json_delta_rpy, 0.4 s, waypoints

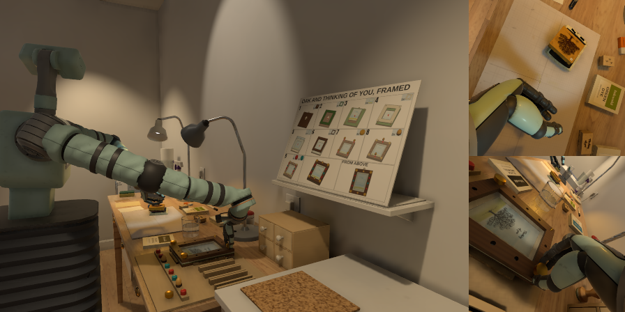R 592 -252 48, 0 0 -100, 12 99 0, 20, tips 13 22 105, 18 55 105, 3 54 105. L 447 241 112, 90 -15 -42, 33 -41 85, 13, tips 10 -16 105, 17 -43 105, 3 -42 105. Base. Camera 198 -1168 445, 41 91 -9, 91 -41 -1

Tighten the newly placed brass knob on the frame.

{"right": {"position": {"x": 0.1, "y": 0.5, "z": -1.9}, "rotation": {"roll": -0.2, "pitch": 0.0, "yaw": 0.0}, "grip": 0.20, "thumb": {"thumb_x": 0.0, "thumb_y": -1.1, "thumb_z": -0.1}, "index": {"index_x": -0.9, "index_y": -1.6, "index_z": 0.2}, "middle": {"middle_x": 0.0, "middle_y": -8.5, "middle_z": 0.1}}, "left": {"position": {"x": 0.2, "y": 0.1, "z": -0.1}, "grip": 0.16, "thumb": {"thumb_x": 0.1, "thumb_y": 0.2, "thumb_z": 0.0}, "index": {"index_x": 0.0, "index_y": 0.7, "index_z": -0.3}, "middle": {"middle_x": 0.4, "middle_y": 0.6, "middle_z": -0.2}}, "base": {"forward": 0.0, "left": 0.1, "turn_left": 0.0}}
